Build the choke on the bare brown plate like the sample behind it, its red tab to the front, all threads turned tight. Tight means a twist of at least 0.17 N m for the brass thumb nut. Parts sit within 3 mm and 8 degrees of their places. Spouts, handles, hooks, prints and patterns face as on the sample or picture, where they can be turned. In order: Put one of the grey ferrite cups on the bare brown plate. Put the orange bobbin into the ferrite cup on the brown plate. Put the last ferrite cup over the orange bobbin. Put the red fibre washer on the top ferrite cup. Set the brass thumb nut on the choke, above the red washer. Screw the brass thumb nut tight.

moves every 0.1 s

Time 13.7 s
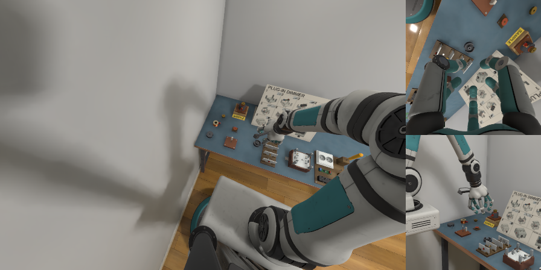C561 R584670347510595531560469574054t500464647i533489647m520528647r479528647l467489647e560530264

R507540521489505503500
R507542521488504503500
R507541520488504503500
R506536516490504503500
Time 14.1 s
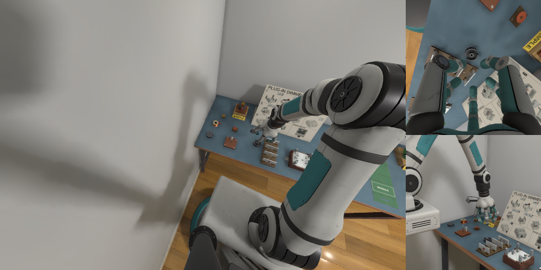C561 R587689356507599512566486574054t500464647i533489647m520528647r479528647l466489647e566542288

R504530511492503502500
R503523507495501501500
R502517504497501501500
R501511501
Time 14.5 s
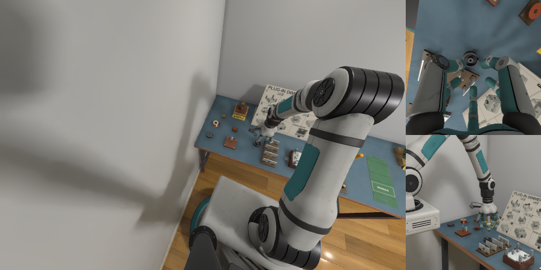C561 R588698359506600504568493573054t500464647i533489647m520528647r479528647l466489647e569552299

R501507499
R501504499
hold
R500500499
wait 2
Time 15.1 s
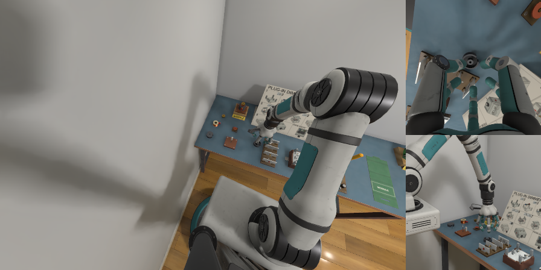C561 R588700359505600504568493573054t500464647i533489647m520528647r479528647l466489647e570554301

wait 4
R501498498
hold
hold
hold
R501502497
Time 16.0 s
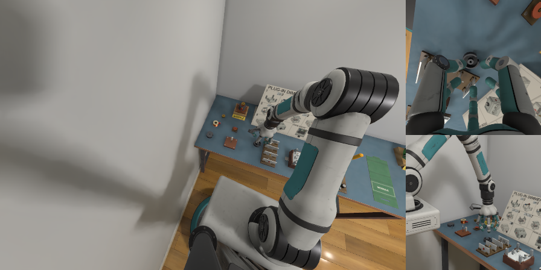C561 R588700359506600504568493573054t500464647i533489647m520528647r479528647l466489647e570553300

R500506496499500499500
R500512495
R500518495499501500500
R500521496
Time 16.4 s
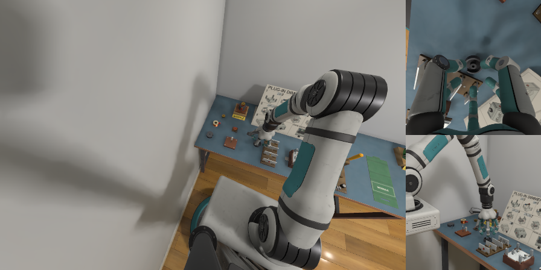C561 R588707357506600502568494573054t500464647i533489647m520528647r479528647l466489647e570557303

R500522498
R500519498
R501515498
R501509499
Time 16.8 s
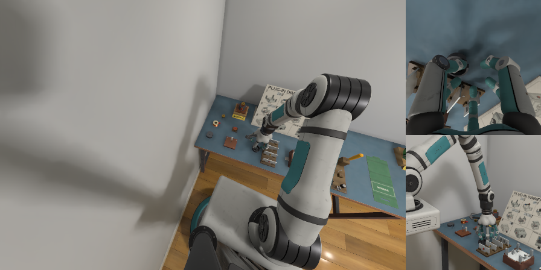C561 R588715357506600502568494573054t500465646i533489647m520528647r479528647l466489647e571563308

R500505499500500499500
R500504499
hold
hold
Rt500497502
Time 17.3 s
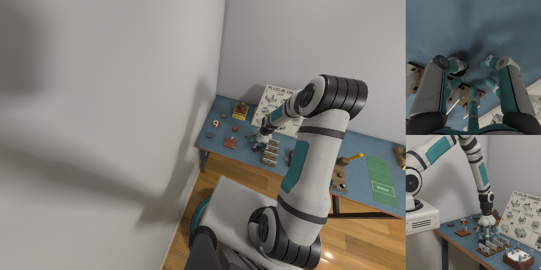C561 R588716357507600502568494573053t500466646i533489647m520528647r479528647l466489647e571564309

hold
Rt500496502
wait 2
R497501499
R494499500t500496502
R491499502
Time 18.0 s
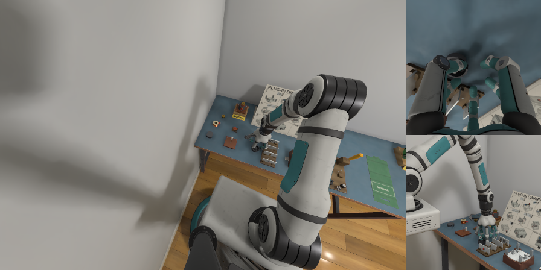C561 R587716357507600502568494573054t500465647i533489647m520528647r479528647l466489647e571564309

R490500502t500497501
R492499501
R494496501
R497488500t500498500
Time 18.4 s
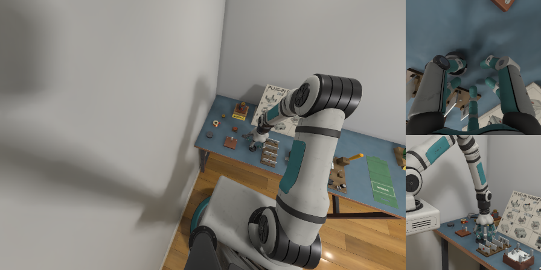C561 R583715359507600502568494573056t500462648i533489647m520528647r479528647l466489647e568563309

R499480498
R498478492500499502500t500501499
R495480487499498503500
R494488482499498504500t500502499
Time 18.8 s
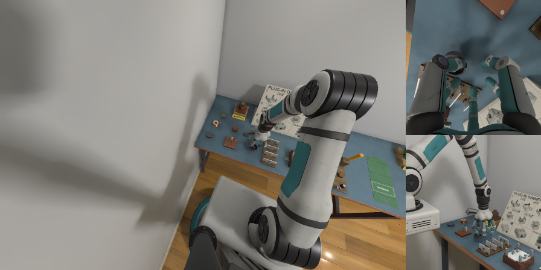C561 R582708357505600502568495573056t500462647i533489647m520528647r479528647l466489647e567557304

R493495481499498504500
R495499485499499503500t500502499
R498499491499499502500
R499499495
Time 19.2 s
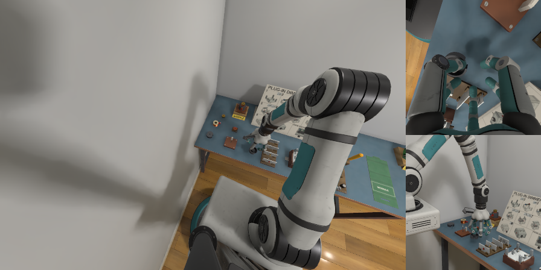C561 R579706350500600501566499575054t500464646i533489647m520528647r479528647l466489647e568554301

hold
Rt500501500
hold
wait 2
R501502501
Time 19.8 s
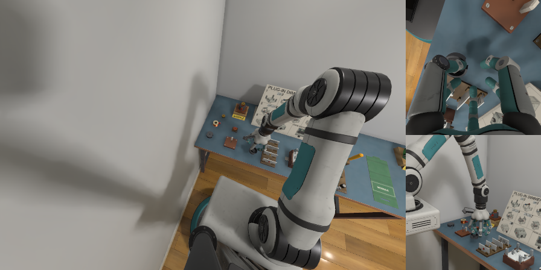C561 R579706350500600500566500575054t500465646i533489647m520528647r479528647l466489647e568554301

R501506504
R501512507
R501516509
R500515508
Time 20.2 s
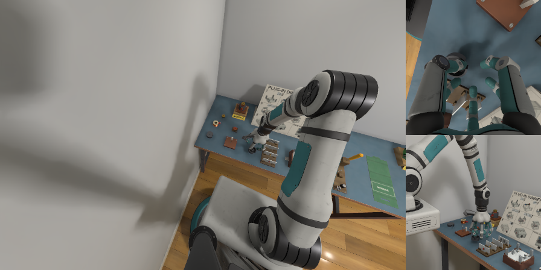C561 R579711353500600500566500575054t500465646i533489647m520528647r479528647l466489647e568559306

R500512504
R500508501
R501505500t500500501
hold
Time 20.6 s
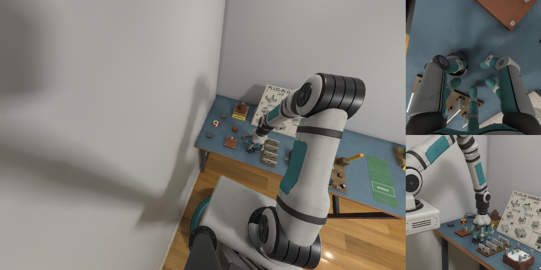C561 R579716355500600500566500575054t500465647i533489647m520528647r479528647l466489647e569563308

hold
hold
Rt500499500
Rt500500499i491503500l509503500
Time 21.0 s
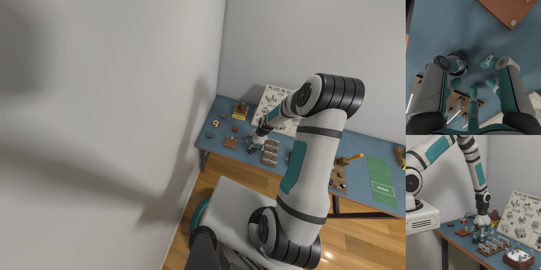C561 R579716354500600500566500575054t500465647i533489647m520528647r479528647l467489647e569563308

Ri493502501l507502501
Ri493502501l507502501
Ri492503500l509503500
Ri491503499l510503499
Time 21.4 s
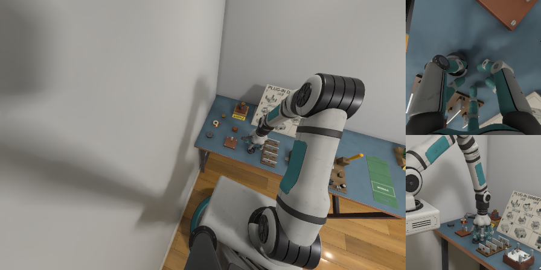C561 R579716354500600500566500575054t500465646i523492648m520528647r479528647l477493648e569563308

Ri492503499
hold
hold
hold
hold
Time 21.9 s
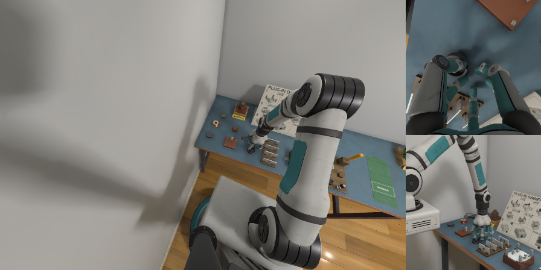C561 R579716354500600500566500575054t500465646i517495647m520528647r479528647l483494647e569563308

Rt500510503
hold
hold
hold
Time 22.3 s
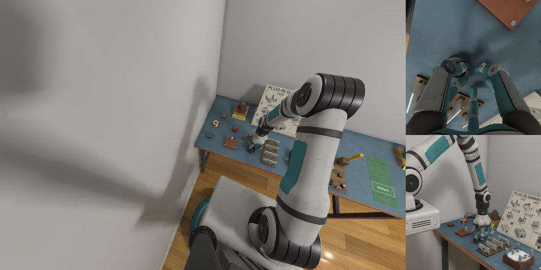C561 R579716354500600500566500575049t500473650i517495647m520528647r479528647l482496647e569563308

Rl501498499
Rl502496499
Rl503495498
Rl504494498
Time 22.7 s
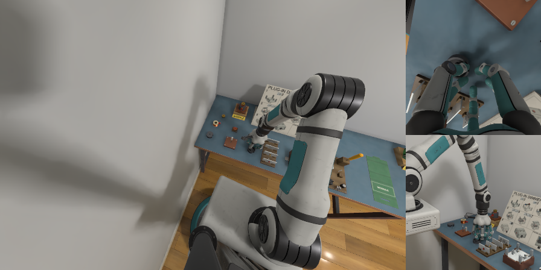C561 R579716355500600500566500575048t500474650i517495647m520528647r479528647l481495647e569563308

Rl505494498
hold
hold
Rt500517497l502502500
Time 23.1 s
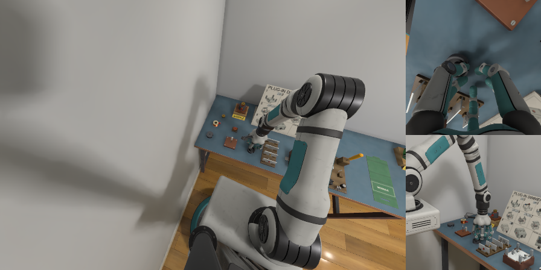C561 R579716355500600500566500575048t500473650i517495647m520528647r479528647l482493646e569563308

Rt500516497l503503500
Rl505503500
Rl508497499
Rl510491498
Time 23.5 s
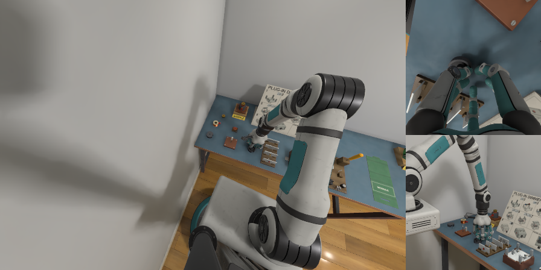C561 R579716354500600500566500575041t500484649i517495647m520528647r479528647l480500648e569563308

Rl510490497
hold
hold
hold
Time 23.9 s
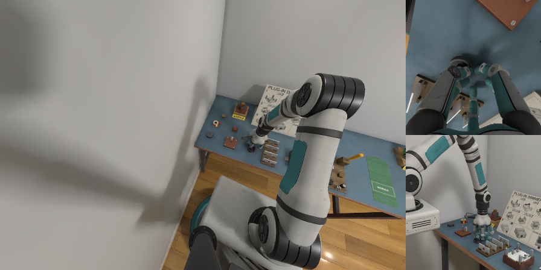C561 R579716355500600500566500575042t500483649i517495647m520528647r479528647l482499648e569563308

Rt500523489l502491498
Rt500525487l500487499
Rt500525485l500487499
Rt500518486i500498499l507490496
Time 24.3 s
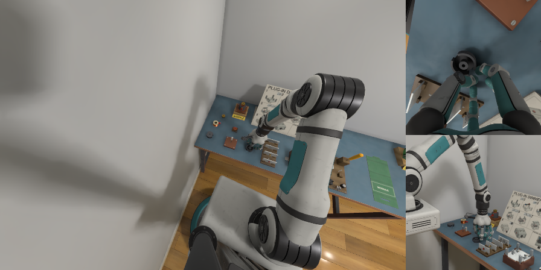C561 R579716354500600500566500575035t500506638i517495647m520528647r479528647l481488647e569563308

Rt500498501i500499500l503502499
Rt500489508l501507500
Rt500488508l500508501
Rt500494503l500505501
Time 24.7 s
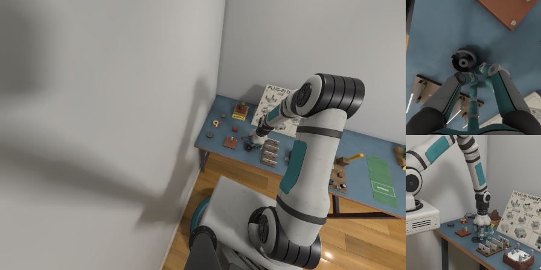C561 R579716354500600500566500575032t500502640i518494647m520528647r479528647l483492646e569563308

hold
Rl500501500
hold
Rt500499501
Rt500486505m491488500r509488500
R500496499t500480505i503499500m492489500r508489500l497499500
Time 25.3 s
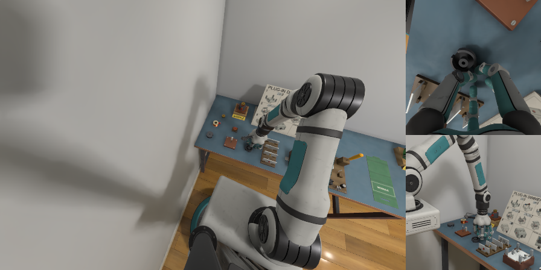C561 R579716354500600500566500575029t500497642i517494647m519526647r481526647l483494647e569563308

R500492499t500479504i506498500m496494499r504494499l494498500
R500487498t500484501i509497500m501502499r499502499l491497500
R500484498t500487500i510497500m505507499r495507499l489497500
R500484499500499500500t500488500i511497500m506509500r494509500l489497500
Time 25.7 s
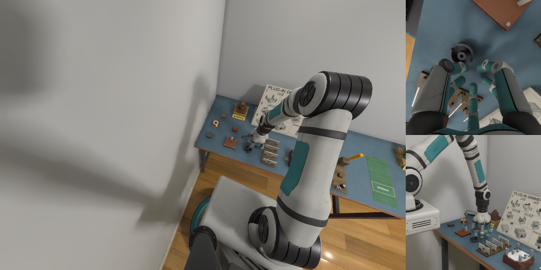C561 R579712354500600500566500575035t500475646i524492647m515521647r485521647l476492646e568559306

R499485497500498500500t500488501i511497500m507509500r493509500l489496500
R494486493500496500500l492497500
R489487489500494500500m503504500r497504500
R487491487500495500500
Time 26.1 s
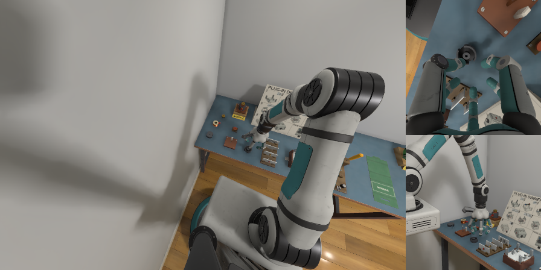C561 R576705352500600500561500579060t500462647i536489647m522531646r478531646l464488646e566554302

R489495488500496500500
R493498491
R496499495500498501500
R498499497
